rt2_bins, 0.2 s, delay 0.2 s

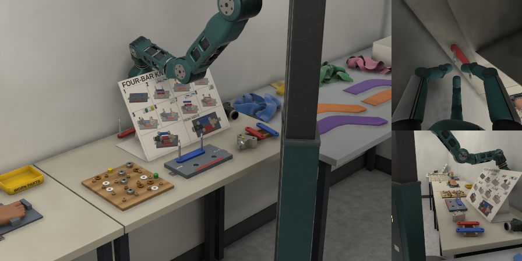R 477 -364 122, 21 11 -97, 19 97 15, 22, tips 0 -19 153, 16 9 152, -17 10 152. Base. Camera 31 1843 1052, 9 -90 -42, -100 -9 -1

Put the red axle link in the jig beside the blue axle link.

0 128 128 128 128 128 128 217 128 128 128 128 128 128 128 128 128 128 128 128
